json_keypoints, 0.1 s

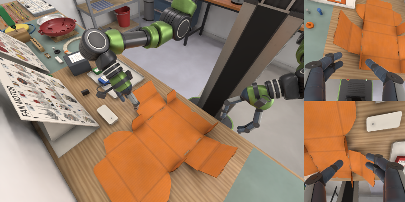R 590 -154 941, -14 9 -99, 0 -100 -9, 53, tips 0 -36 146, 12 35 147, -12 34 146. L 367 162 935, 55 -5 -84, 3 -100 9, 54, tips 0 36 146, 12 -37 147, -12 -34 147. Base. Camera 751 143 1391, -41 -43 -80, -74 68 1
{"right": {"points": [607.0, -165.0, 1059.3, 590.4, -117.4, 944.4, 590.2, -190.5, 937.6], "thumb": [0.0, -35.7, 145.6], "index": [11.5, 35.4, 146.6], "middle": [-11.5, 34.1, 146.5]}, "left": {"points": [301.5, 168.7, 1035.0, 368.4, 125.4, 938.0, 365.8, 199.1, 931.6], "thumb": [0.0, 35.6, 145.7], "index": [11.5, -37.0, 147.0], "middle": [-11.5, -34.2, 146.6]}, "base": [0.0, 0.0, 0.000]}

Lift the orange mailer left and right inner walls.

{"right": {"points": [634.6, -127.2, 1032.8, 612.5, -90.8, 915.8, 612.7, -157.6, 914.0], "thumb": [0.0, -28.7, 144.6], "index": [11.5, 30.4, 146.1], "middle": [-11.5, 29.1, 146.0]}, "left": {"points": [256.0, 139.7, 986.1, 340.2, 105.0, 901.8, 340.4, 168.4, 899.8], "thumb": [0.0, 30.8, 145.6], "index": [11.5, -29.0, 146.9], "middle": [-11.5, -29.2, 146.6]}}
